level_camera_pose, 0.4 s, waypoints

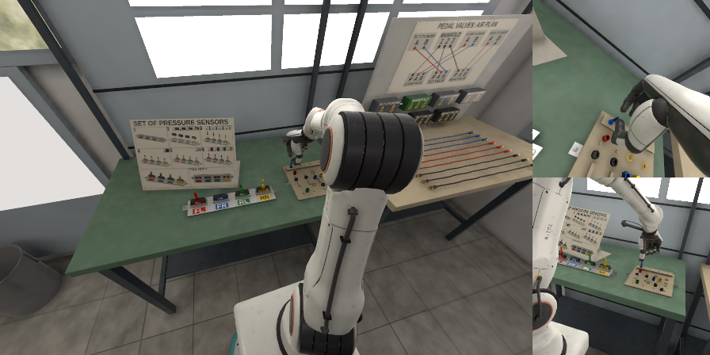R 125 566 705, 0 100 1, -24 -1 97, 8, tips 24 45 154, 25 88 157, 9 61 105, -14 57 94, -31 56 85. Base. Camera 1492, 0 70 72, 100 0 0
R531641426500600501476499597008t500500500i500500500m500500500r500500500l500500500 B500500500

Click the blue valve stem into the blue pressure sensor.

R531652426500600500476500597009i500499500l501500499
